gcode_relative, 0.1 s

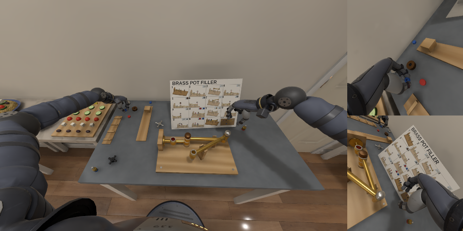R 540 -221 182, 0 0 -100, 71 70 0, 32, tips 15 23 124, 24 70 125, 6 70 125, -10 41 66, -21 39 60. L 645 438 47, 0 0 -100, -97 24 0, 8, tips 16 -34 124, 24 -57 125, 6 -58 125, -10 -41 57, -21 -40 52. Base. Camera 129 13 611, 67 11 -74, 16 -99 0

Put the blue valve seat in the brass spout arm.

T1 G91 G1 X0.0 Y0.0 Z0.0 A0.0 B0.0 C0.0 S31.6
T2 G91 G1 X-11.0 Y-17.4 Z9.9 A0.1 B-0.1 C-3.0 S0.0
